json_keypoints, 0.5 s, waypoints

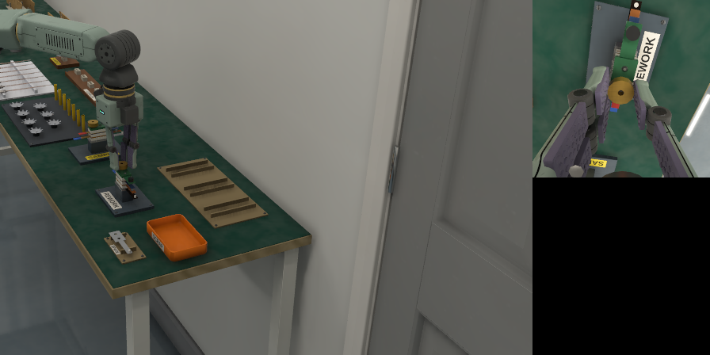R 645 -71 97, 0 0 -100, -99 -11 0, 22. Camera -10 -1458 867, 53 71 -47, 82 -58 6
{"arm": {"points": [645.3, -70.8, 217.4, 666.5, -68.5, 97.4, 624.5, -73.3, 97.3]}}

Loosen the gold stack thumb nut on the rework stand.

{"arm": {"points": [645.5, -70.7, 217.4, 663.6, -68.4, 97.4, 627.6, -73.4, 97.4]}}
